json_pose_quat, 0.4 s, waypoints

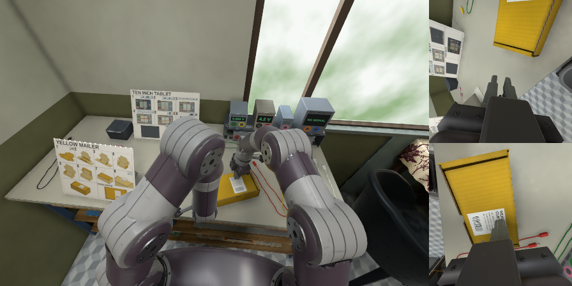R 490 -54 89, 2 8 -100, 93 36 4, 0. L 363 106 126, 61 22 -76, -71 -28 -65, 16. Base. Camera 21 8 791, 69 7 -72, 10 -100 0
{"right": {"position": [0.490, -0.054, 0.089], "rotation": [0.017, -0.565, -0.824, -0.038], "gripper": 0.000}, "left": {"position": [0.363, 0.106, 0.126], "rotation": [0.280, -0.774, 0.531, -0.200], "gripper": 0.016}, "base": [0.000, 0.000, 0.000]}

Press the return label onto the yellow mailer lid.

{"right": {"position": [0.489, -0.054, 0.071], "rotation": [0.017, -0.565, -0.824, -0.034]}, "left": {"position": [0.363, 0.107, 0.126]}}
